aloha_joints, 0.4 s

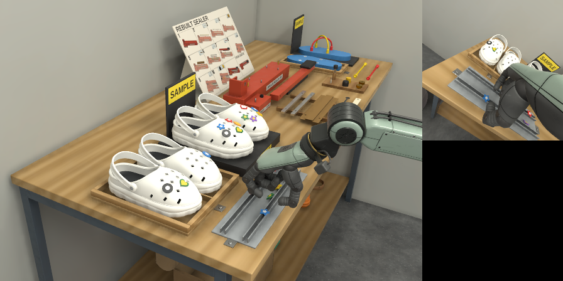R joints -28 -11 110 -13 -61 21, 474 184 26, 5 2 -100, 98 17 5, 21, tips 22 28 128, 23 84 130, 8 52 90, -13 49 80. Torso joints 772. Base. Camera 76 963 644, 52 -71 -47, -80 -60 2
[-0.487, -0.197, 1.921, -0.223, -1.064, 0.360, 0.18, 0.022, 0.028, 0.128, 0.023, 0.084, 0.130, 0.008, 0.052, 0.090, -0.013, 0.049, 0.080, 0.772, 0.000, 0.000, 0.000]

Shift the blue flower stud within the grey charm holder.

[-0.593, -0.170, 1.884, -0.445, -1.179, 0.736, 0.18, 0.022, 0.028, 0.128, 0.023, 0.083, 0.130, 0.008, 0.052, 0.090, -0.013, 0.049, 0.079, 0.771, 0.000, 0.000, 0.000]
